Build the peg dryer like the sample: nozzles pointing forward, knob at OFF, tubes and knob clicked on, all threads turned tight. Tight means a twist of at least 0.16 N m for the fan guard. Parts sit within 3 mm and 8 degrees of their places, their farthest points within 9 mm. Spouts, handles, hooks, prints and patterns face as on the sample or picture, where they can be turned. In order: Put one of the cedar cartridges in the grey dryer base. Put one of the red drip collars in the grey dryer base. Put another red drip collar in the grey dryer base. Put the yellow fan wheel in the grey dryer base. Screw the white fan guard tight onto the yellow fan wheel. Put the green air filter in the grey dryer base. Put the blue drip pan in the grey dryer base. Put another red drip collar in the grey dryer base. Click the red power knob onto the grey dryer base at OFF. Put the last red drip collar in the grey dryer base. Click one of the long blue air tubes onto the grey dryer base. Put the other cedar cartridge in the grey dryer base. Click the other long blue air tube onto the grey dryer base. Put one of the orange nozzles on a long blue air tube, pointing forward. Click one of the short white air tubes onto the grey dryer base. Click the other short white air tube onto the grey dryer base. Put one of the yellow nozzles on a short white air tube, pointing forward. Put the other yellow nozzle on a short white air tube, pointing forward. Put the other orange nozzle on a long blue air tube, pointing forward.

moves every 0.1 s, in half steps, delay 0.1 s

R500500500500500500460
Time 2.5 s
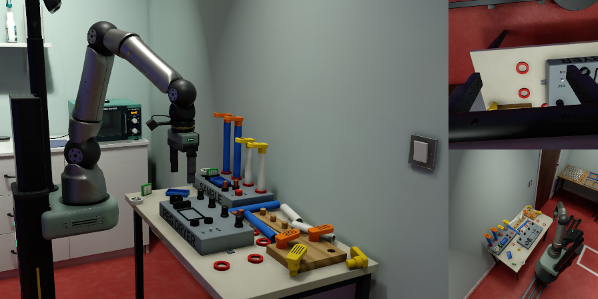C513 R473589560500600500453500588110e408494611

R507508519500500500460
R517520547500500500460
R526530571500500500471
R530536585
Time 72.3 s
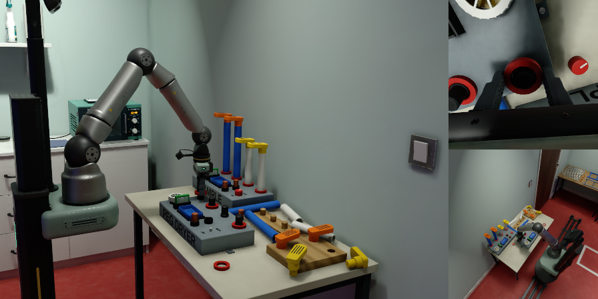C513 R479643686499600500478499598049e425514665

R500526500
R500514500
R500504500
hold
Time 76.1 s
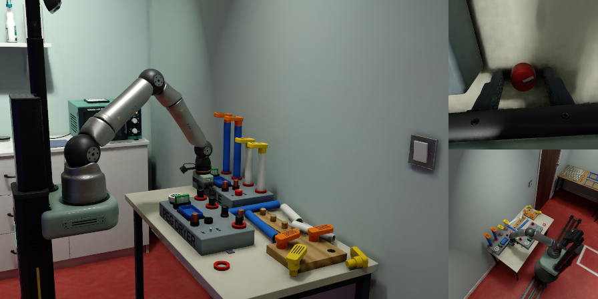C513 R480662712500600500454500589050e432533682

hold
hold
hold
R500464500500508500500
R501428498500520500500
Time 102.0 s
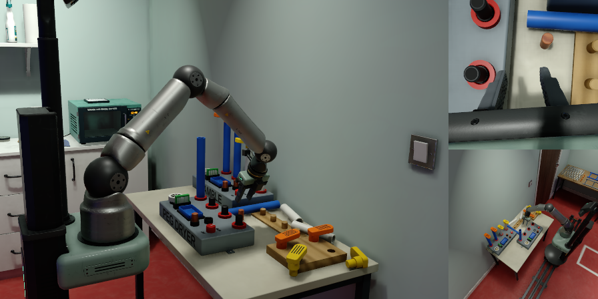C513 R519636651473589537580500560042e474525598

R496516560469500478500
R496518560471500478500
R497522558471500478500
R497530551472500476500
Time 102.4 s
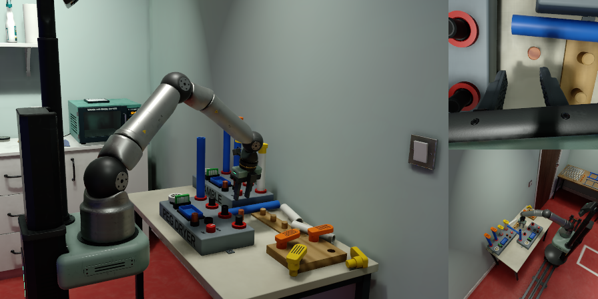C513 R519639664488598516580500559042e463531612

R497536543473500479500
R499524525483500486500
hold
hold
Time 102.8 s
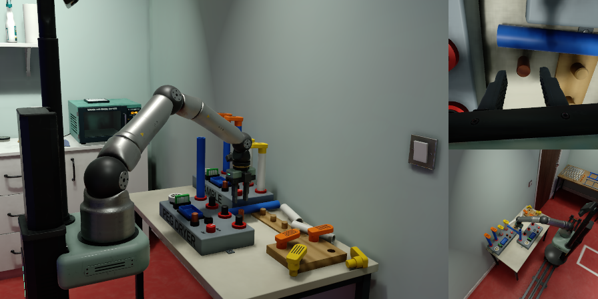C513 R518645671500600500580500560042e454543624

hold
R506536494
R511566487
R507566490
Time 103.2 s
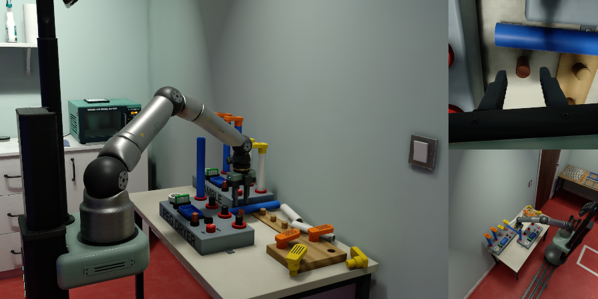C513 R519650670500600500580500560042e455544624

R501542496
R500520500
R500506500
hold
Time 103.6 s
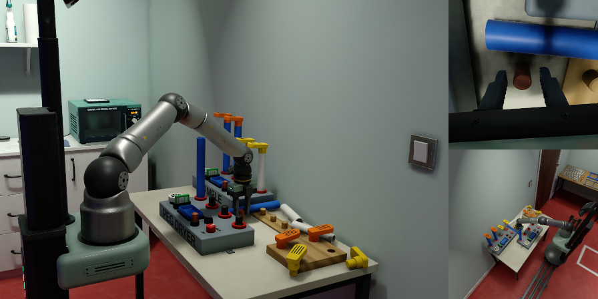C513 R520658669500600500580500559042e458549626

R500500500500500500476
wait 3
R500500500500500500496
hold
hold
R500464492500496500500
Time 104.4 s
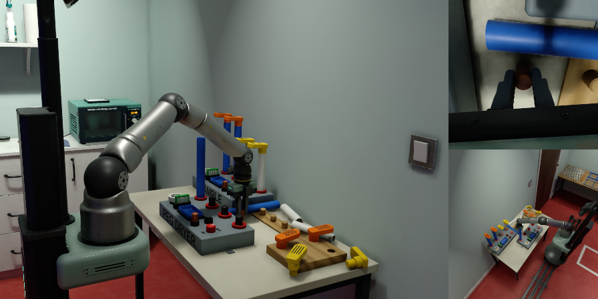C513 R520658669500600500580500559021e458549626

R500430479500490500500
R502416454500486500500
R504422432497480501500
R505428416499478502500e488424452
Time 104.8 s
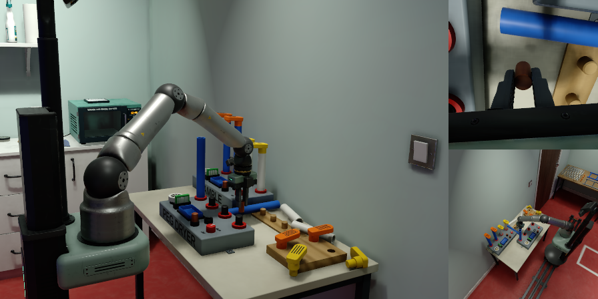C513 R520644662501600500575499566021e456535618

R501434410500478500500e487426448
R489444408498480499500
R474452408497480501500
R448468417499478502500
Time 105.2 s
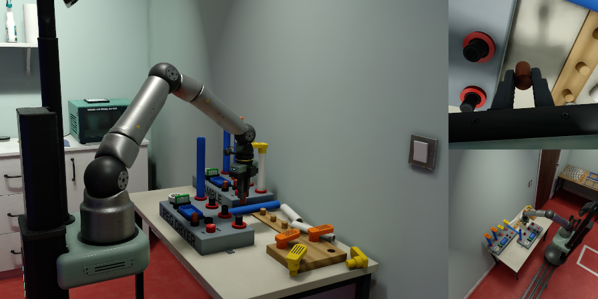C513 R519632645501600500565499576021e453522609

R427484427500478500500
R409502442498478499500
R405516456498478499500
R414534467497480501500
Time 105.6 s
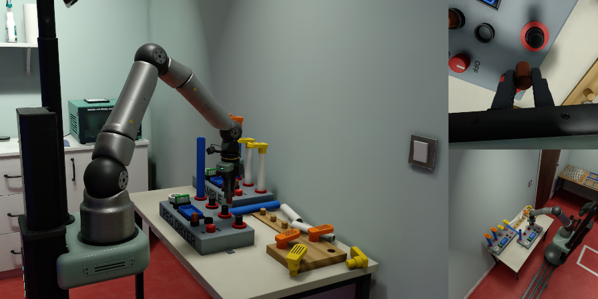C513 R504628629500600501551499586021e445509596

R432544475499484502500
R462532486500490500500
R487510494500496500500
hold
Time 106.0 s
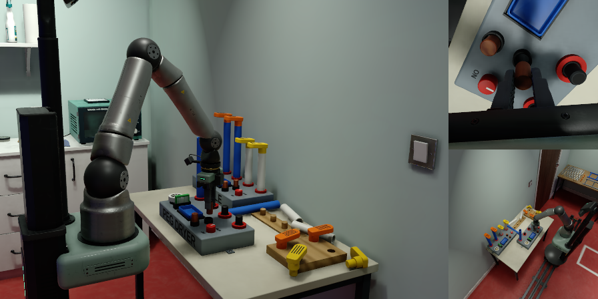C513 R490635623501600500540500592021e441506593

R502500501
hold
hold
R499516502
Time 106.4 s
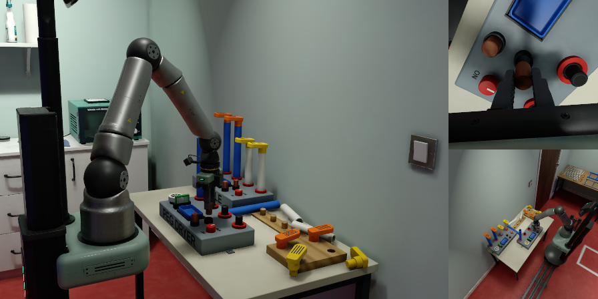C513 R490635623500600500540500592021e441506593

R499532502502500501500
R499538502
R500532500
R498520499
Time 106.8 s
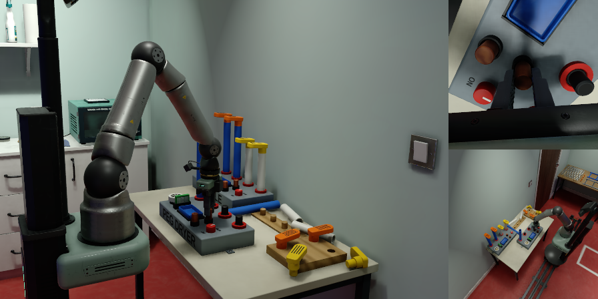C513 R490641623500600501540499592021e444509596

R500506500
hold
hold
hold
R500500500500500500512
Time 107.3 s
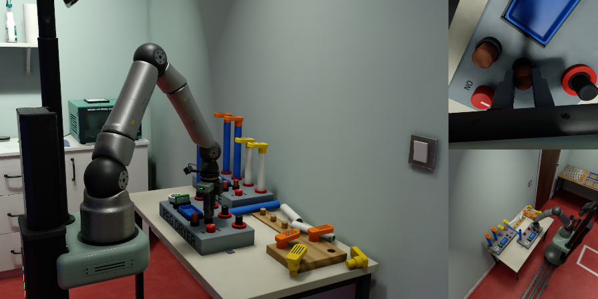C513 R490643623500600501540499592021e445510597

hold
R500496500
R501466503501496498500
R503438511503490499500
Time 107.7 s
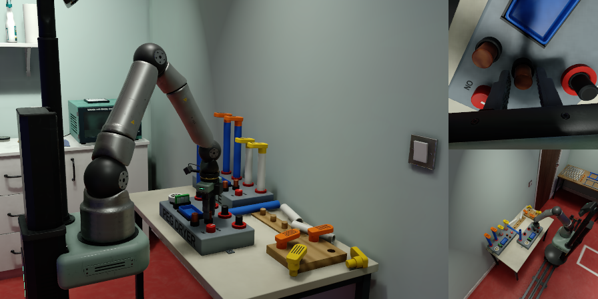C513 R490643623500600501540499592033e445510597

R511442537507480498500
R521466565508470496521
R527484582508464494500
R524494583509464492500
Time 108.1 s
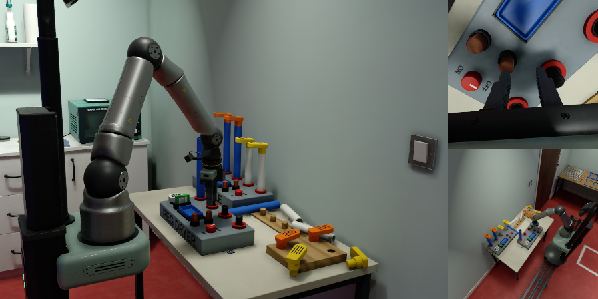C513 R492632631502600505526495596035e442506593

R526502584509464492500
R526506584509464492500
R528508584509466492500e521530532
R528510584509466490500e521534534
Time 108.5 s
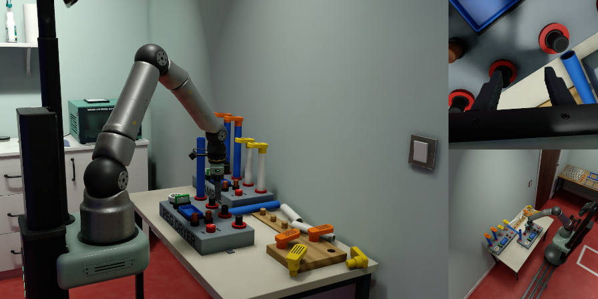C513 R498632650505599512498488599054e447511599

R526514584509464490500
R524520577507466490500
R518542556508466488500
R511560533507468490500
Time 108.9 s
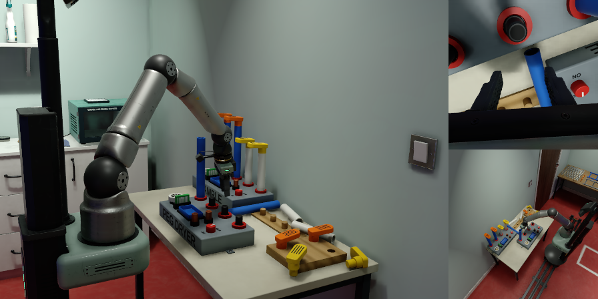C513 R504635668508598519471484594054e452519606

R505542512504482493500
R501514503
hold
hold
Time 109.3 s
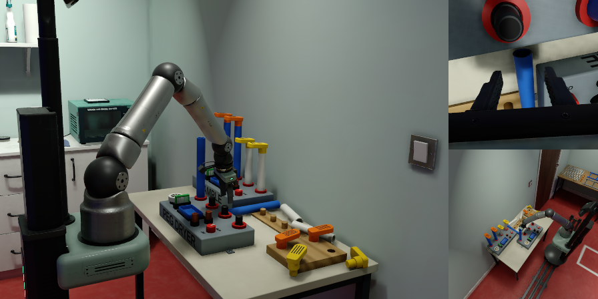C513 R505643672510597524456483588054e457524609

R508532509502500501500
R515562519
R517572520501500498500
R508558515
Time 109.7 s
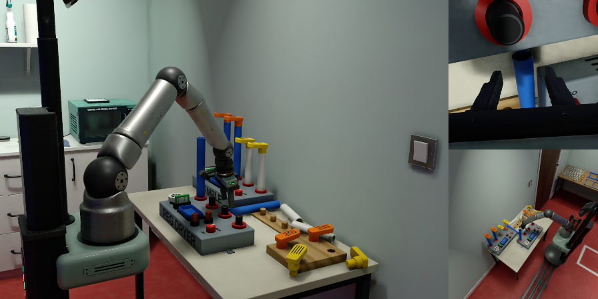C513 R507650674510597524456482588054e460529611

R505544512
R506532508
R501516503
hold
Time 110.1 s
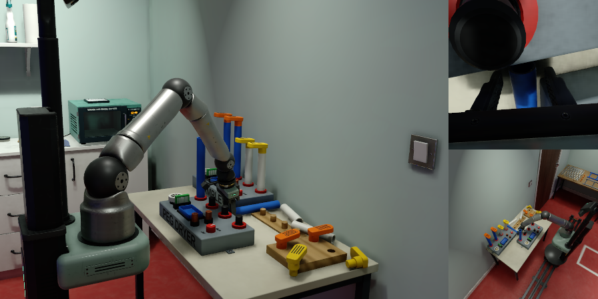C513 R508661677510596524456482588054e463537616

hold
R500500500500500500468
hold
hold
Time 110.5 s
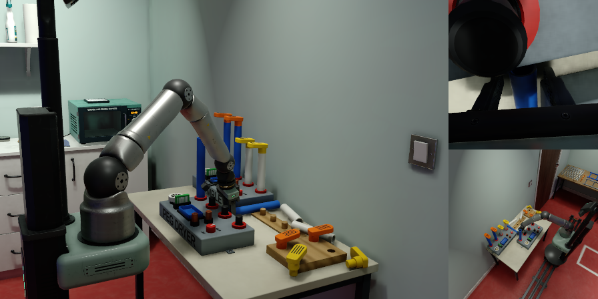C513 R508661677511596525456482588036e463537616

hold
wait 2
R499466497501502509500
R495434496505508516500
R494418498509512524500
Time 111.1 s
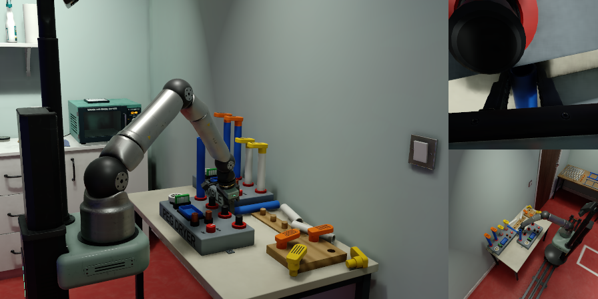C513 R508659677508597525457481588033e464536615

R492418500509514530500
R494416500508514534500
R493416502506514533500
R493418502506514533500
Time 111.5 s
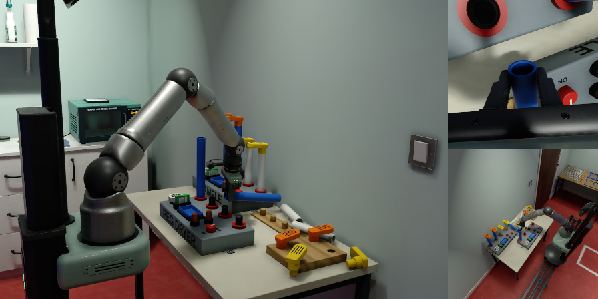C513 R507640677490595531472468590033e468527604

R493416502506514533500
R496416501504514535500
R493416502504514535500
R493416502504512535500e509492484
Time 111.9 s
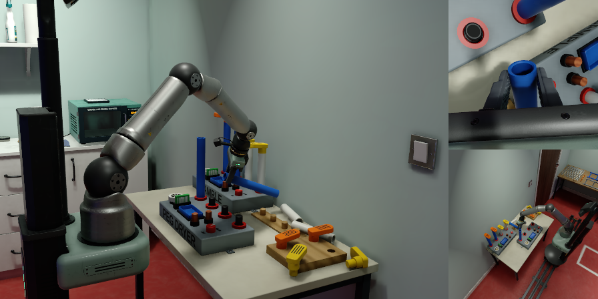C513 R505622677470588536492460591033e472523597

R495416503502512534500
R495418503500512534500
R496416501499512535500
R494414500499510535500
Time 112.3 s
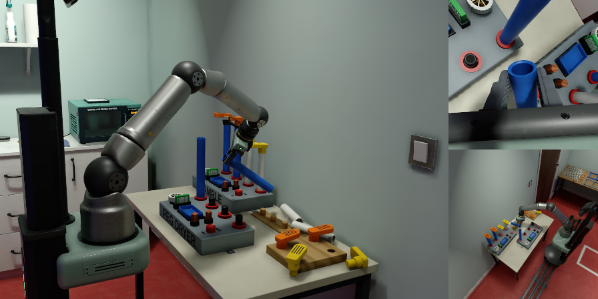C513 R504604677452578541511459591033e474522594

R494416500499510535500
R492414498499510535500
R491414495499508535500
R487416489497506537500
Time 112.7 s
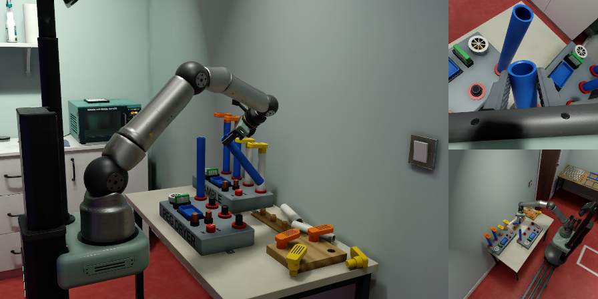C513 R502585677436563545529466589033e477522591

R481422481497506537500
R471438466497506537500
R460460454495506536500
R459500451495504536500
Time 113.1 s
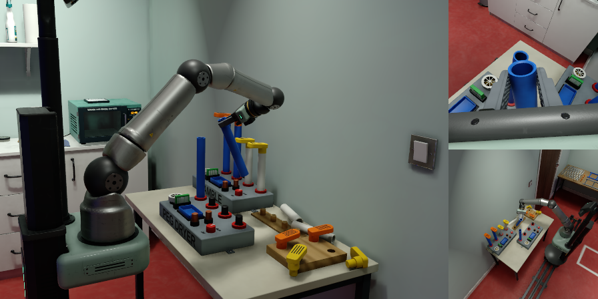C513 R498568673424544547541478588033e478520586

R463534459495502536500
R477558474493502536500
R488562486492500531500
R495542494496500520500
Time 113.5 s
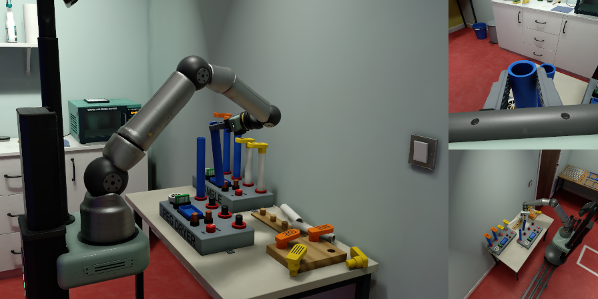C513 R490573664416524548548494588033e480519582

hold
R500500500500500500500
hold
R500504500
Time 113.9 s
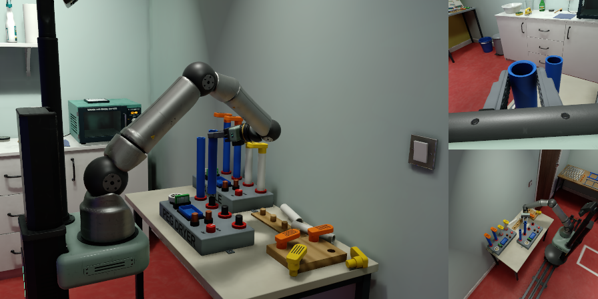C513 R490578663414517547548500588033e483522583

R500516500
R501530503
R501534503
R498530499
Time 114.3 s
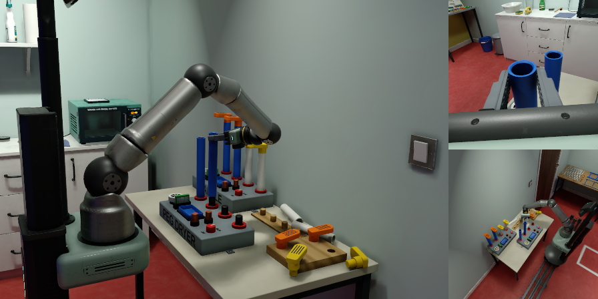C513 R490582664414517547548500588033e484524584

R498534499499500497500
R500536500
R500522500500500500500
R500508500
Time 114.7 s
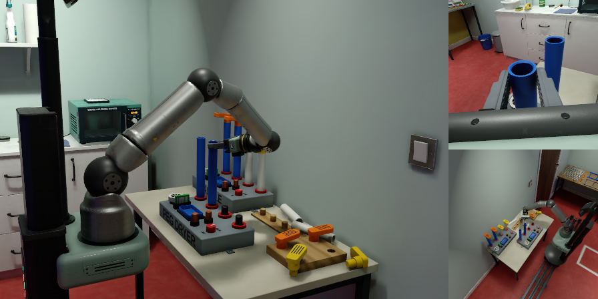C513 R490589664414518547548500588033e486527585

hold
hold
R500512500
R500520500
R502524501
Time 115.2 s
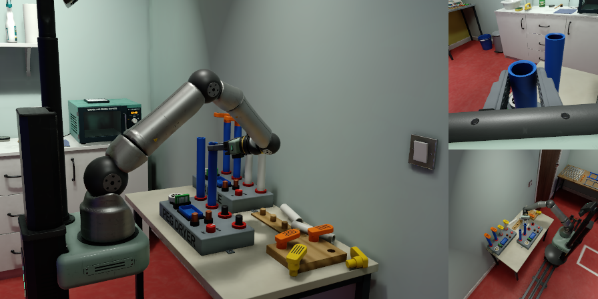C513 R490590663414517547548500588033e487528585

R502526501
R502528501
hold
hold
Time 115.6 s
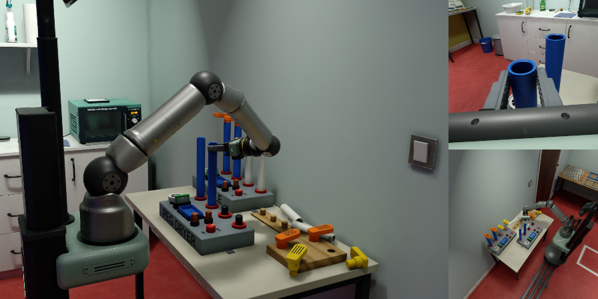C513 R489591663413515547548499588034e488529586

R502522501
R502520501
R502510501
R502502501e488492505
R502500501
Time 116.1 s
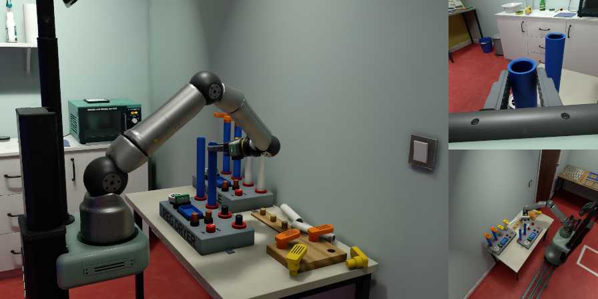C513 R489591664413515547548500588033e487529585

hold
hold
R503492499500500500500
R503486499
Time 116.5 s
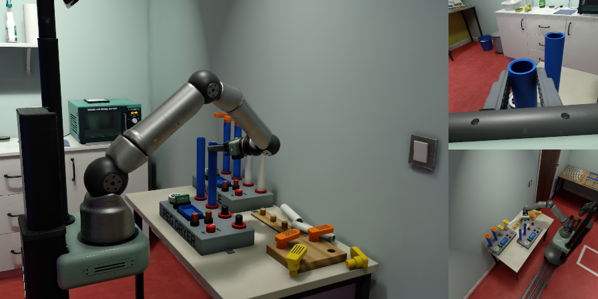C513 R490591664414517547548500588033e486528586

R501484498
R498488499
R500502500
R500514500
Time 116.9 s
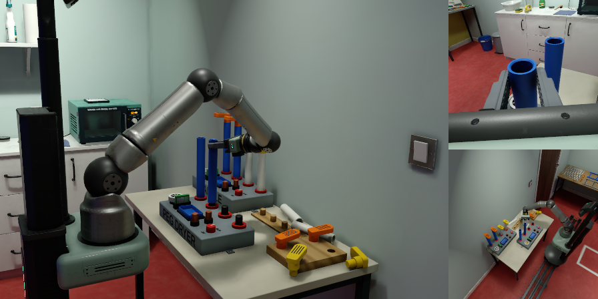C513 R490588663414517547548500588033e485527585

R500518500502500501500
R500518500
R500518500
R499520502
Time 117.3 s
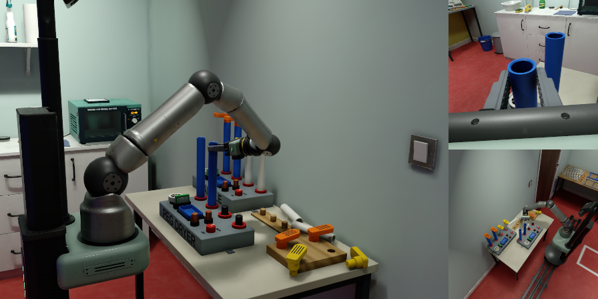C513 R490591663413516547548500588033e487528586

R499526502
R502528501
R502528501
hold
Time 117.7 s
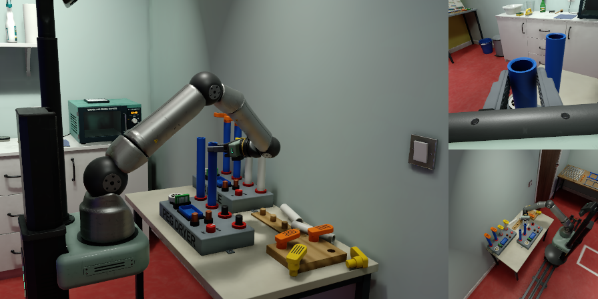C513 R490591663413514547548499588033e488529586

hold
hold
R502512501
R502500501
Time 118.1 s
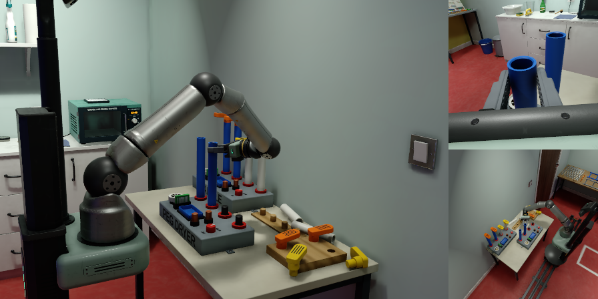C513 R490592663413514547548499588033e488530586

R502498501
hold
hold
hold
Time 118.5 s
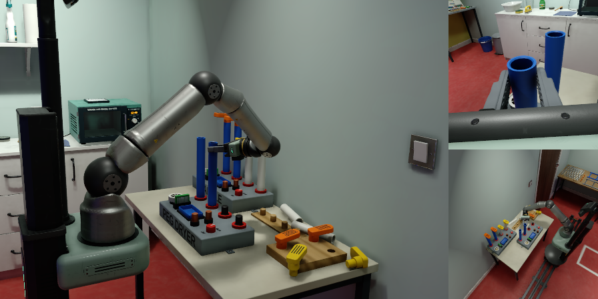C513 R490591664413516547548500588033e487529586

R500500500500500500512
hold
hold
hold
R518498491
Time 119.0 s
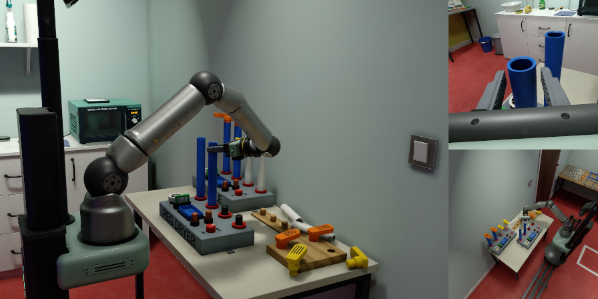C513 R490591663413516547548500588045e487529586

R548492473
R561488465496500492500
R551486472491500482500
R530484484487500475500
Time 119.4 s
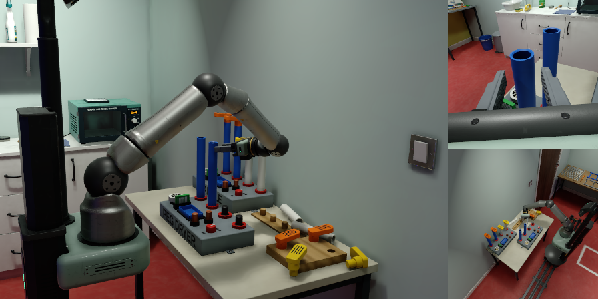C513 R498590659414518547548500588045e489530584

R515482492484500472500
R503480499483500467509
R497482503481500467500
R492484504481500467500
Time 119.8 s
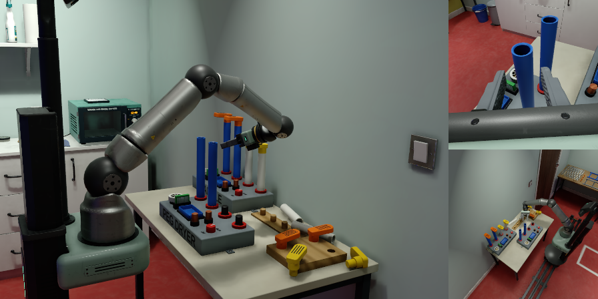C513 R502586657420541544548500588053e483523583

R487488507481500467500
R483488507481500467500
R484492510483500467500
R484492510483500467500
